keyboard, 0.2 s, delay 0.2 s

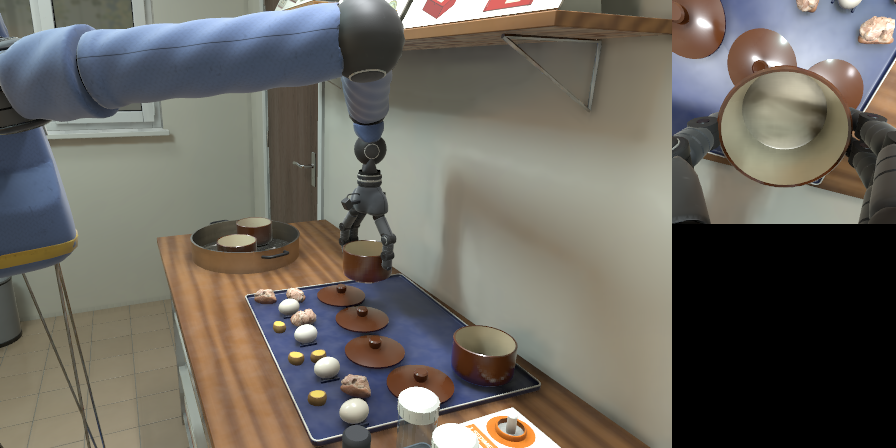R 87 438 1184, 1 100 0, -61 1 79, 117, tips 0 -70 177, 15 69 178, -15 69 178. Base. Camera 599, 0 29 96, 100 -2 0

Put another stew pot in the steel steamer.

> a36 f1 w32 e3 x15
